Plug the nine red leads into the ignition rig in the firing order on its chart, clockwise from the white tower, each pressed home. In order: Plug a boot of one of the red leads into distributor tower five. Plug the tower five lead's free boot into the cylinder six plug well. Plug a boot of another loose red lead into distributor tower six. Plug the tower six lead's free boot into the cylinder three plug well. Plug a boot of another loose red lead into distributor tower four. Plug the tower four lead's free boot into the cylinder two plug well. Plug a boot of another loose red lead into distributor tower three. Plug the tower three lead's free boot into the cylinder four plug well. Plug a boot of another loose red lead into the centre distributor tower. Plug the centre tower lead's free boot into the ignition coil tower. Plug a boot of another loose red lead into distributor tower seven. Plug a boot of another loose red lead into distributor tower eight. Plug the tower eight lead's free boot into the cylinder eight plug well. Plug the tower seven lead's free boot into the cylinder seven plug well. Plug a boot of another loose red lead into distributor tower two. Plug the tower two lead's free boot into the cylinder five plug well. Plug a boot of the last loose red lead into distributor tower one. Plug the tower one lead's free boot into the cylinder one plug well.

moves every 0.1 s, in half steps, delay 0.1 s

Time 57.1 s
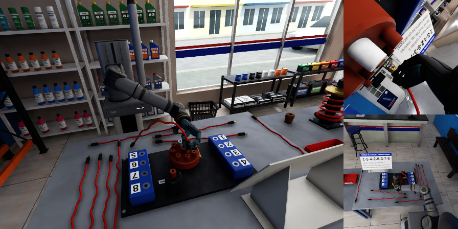C529 R511600367464511407593500464010t514527604i519550605m504549605e435555431

hold
hold
R498512500499500506500
R498524502499498512500
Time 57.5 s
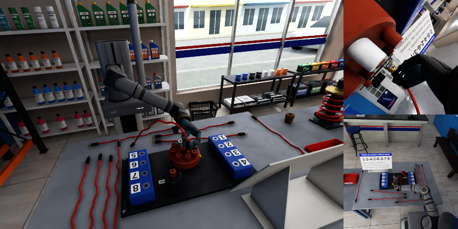C529 R511600367464511407593500464010t514527604i519550605m504549605e435555431

R498528502499498512500t499521492m500492496
R498522502
R498514500
hold
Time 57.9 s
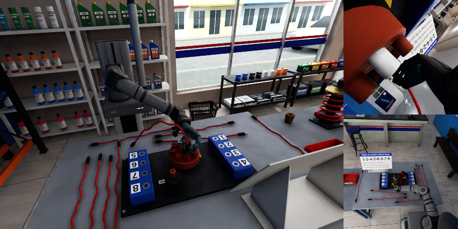C529 R511604367465508407594505465010t513527604i519550605m504549605e436557431

R498500500
hold
hold
R496502500
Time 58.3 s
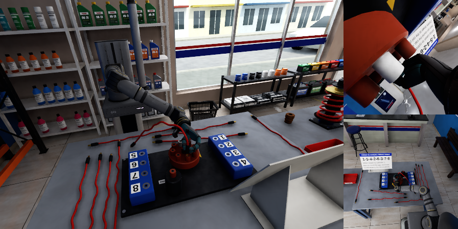C529 R511605367465508407594505465010t513527604i519550605m504549605e436557431

R496506498498500498500t501525489i498484493m500491495
R496510500497500494500t502526489
R496512500495500487500
R494514499494500483500
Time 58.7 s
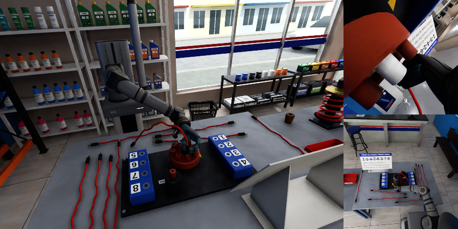C529 R511606367465508407594503465010t513527604i520550605m504549605e437558431

R494516497494500481500
R494516497496500485500
R494518497
R494520499
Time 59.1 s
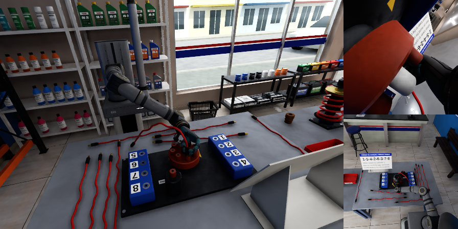C529 R511608367466508406593492465010t511528604i520550605m504551605e437561431

R494522501500500500500
R496520504t506524489i497483492m500488494
R498514504
R500514504504500504500t505524489i496484493m500489495
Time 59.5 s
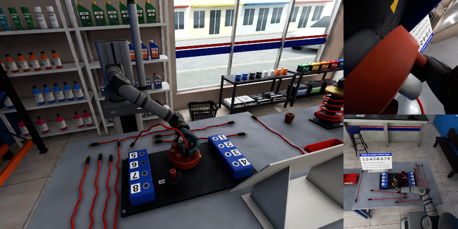C529 R510609367466507406593490465010t511528604i521550605m504551605e437562431

R502514502503500508500
R502512500505500511500
R500510500505500513500
Re500504498
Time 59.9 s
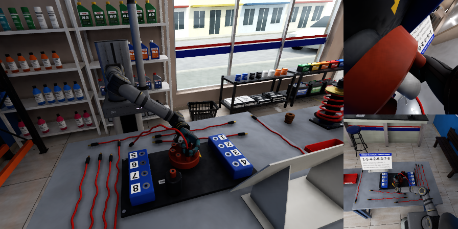C529 R511609367466508406594494465010t510528603i518550605m503551605e437561431

hold
hold
hold
R500504500503500510500
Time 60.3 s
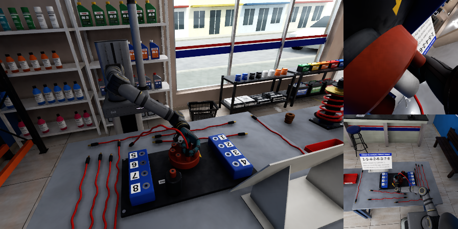C529 R511609367465508407594497465010t510528604i518550605m503551605e437561431

R500500500504500517500t504519493i499487495m501492497
R500498500504500515500t501507498i500496499m500497499
Rt499500500i500501500m500501500
Rt499499500i500501500m500502500
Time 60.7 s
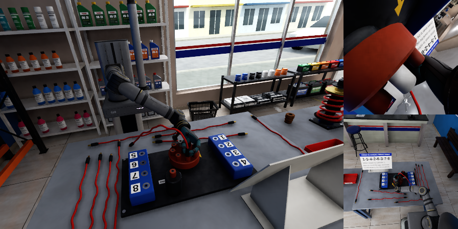C529 R511609367465508407594505465011t512527604i518551605m503551605e437560431

Rt499499500i500502500m500503500
Rt499498500i500502500m500503500
Rt499495500i500506500m500506500
Rt500493500i500508500m500506500
Rt501495500i500509500
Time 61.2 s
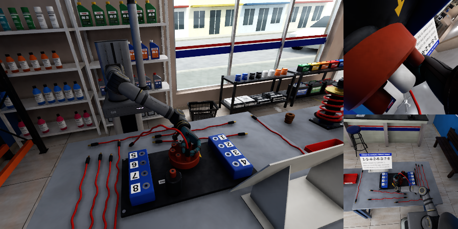C529 R511609367465508407594506465018t511524604i518554605m503555605e437559431

Ri500507500
R500498502t501499500
R508488521t501500500i500499500
R516472542i500497500
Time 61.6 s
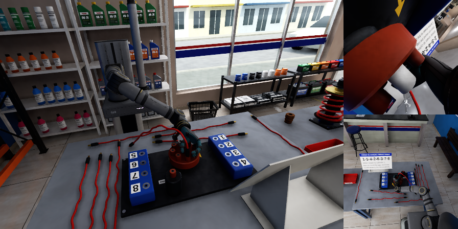C529 R511609367465508407594506465030t512519604i518563605m503560606e437559431

R520452556i500496500e502476502
R520436556
R517434548
R512440538
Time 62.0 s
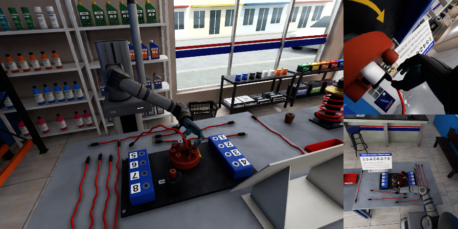C529 R514602376465508407594506465028t512519604i518560605m503560606e438555432

R508460521
R501482508
hold
hold
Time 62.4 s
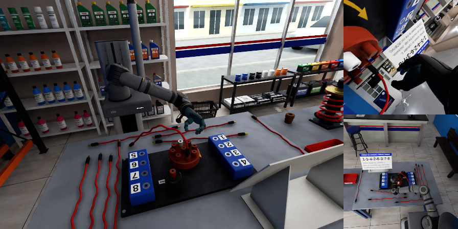C529 R516594381465508407594506465028t512519604i518559605m503560606e438550433

hold
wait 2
R483502528
R465504559502498500500e475488493
R447508585504494500500
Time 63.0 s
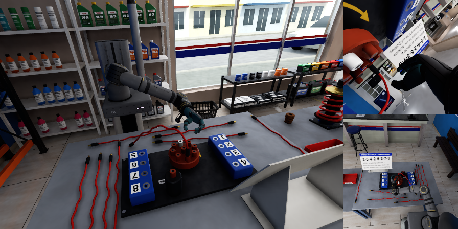C529 R515594384465508407594506465028t512519604i518559605m503560606e438550433

R435510596506492501500
R425514600508490503500e452474493
R417516598510488503500e446474494
R404516586514484504500e430472496
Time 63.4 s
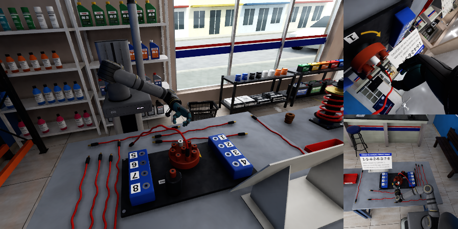C529 R503597402471511405596508472028t512519604i518559605m503560606e430545431

R402518570516478504500e411466500
R422518530519472506500e399460507
R449520484523468507500
R455520447525466507500
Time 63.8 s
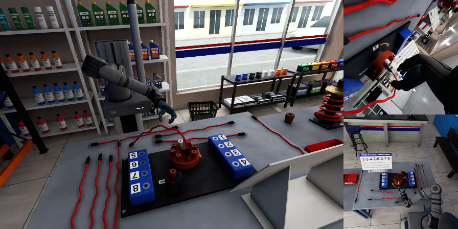C529 R488600412486521403598513488028t512519604i518559605m503560606e415539431

R443520431525464507500
R422520439525464507500e371464560
R408522456525464507500
R405524482525464507500
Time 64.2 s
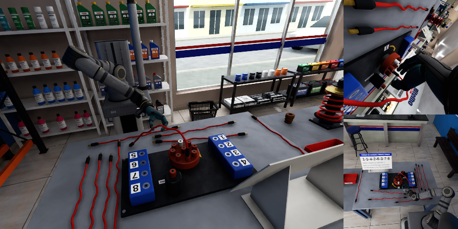C529 R478605401506536407598517513028t512519604i518559605m503560606e393531439

R409526502525464507500
R421528520525464507500
R435528525525464507500
R455526507523464507500
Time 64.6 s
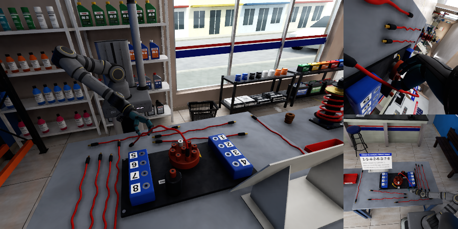C529 R463610402525551417591517538028t512519604i518559605m503560606e373531452

R468526482521466506500
R477522469520472504500
R485518472516478504500
R492510483
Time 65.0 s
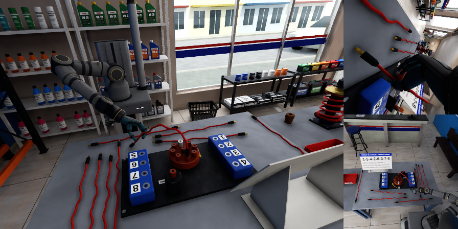C529 R457615400538562431581514557028t512519604i518559605m503560606e364541455

hold
R500500498502500500500
hold
hold
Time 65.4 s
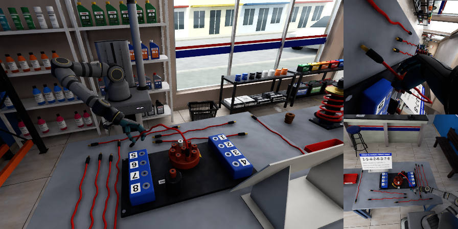C529 R457616399540564434579513560028t512519604i518559605m503560606e364544454

hold
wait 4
R502500498
hold
hold
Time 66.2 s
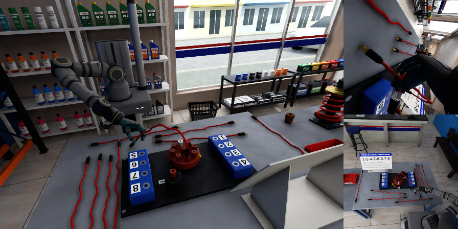C529 R457616399540564435579513560028t512519604i518559605m503560606e364544454

hold
R491470511500500502500
R483440524502500504500
R476420540507502513500
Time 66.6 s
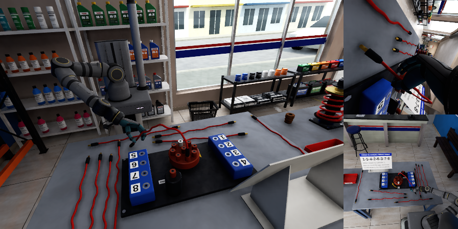C529 R457615399540564434579513560028t512519604i518559605m503560606e364542455

R475426548514504522500e528390559
R479468542519506530500
R487516529522508535500
R493548511522508535500
